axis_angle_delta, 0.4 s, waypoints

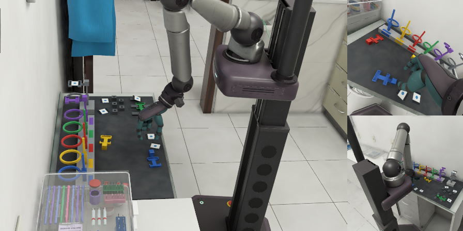R 377 148 883, -2 16 -99, 99 14 0, 25, tips 15 19 124, 15 75 126, 6 43 74, -10 40 66, -21 39 59. Base. Camera 403 1453 1812, -7 -84 -54, -100 2 9

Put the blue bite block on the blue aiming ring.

position: -1.2 0.8 -3.3; rotation: 0.03 0.03 1.00 5.2; gripper: 2.5; thumb: 0.0 -0.1 0.0; index: 0.0 -0.1 0.0; middle: 0.0 0.0 0.0; ring: 0.0 0.0 0.0; little: 0.0 0.0 0.0
base: 0.0 0.0 0.0
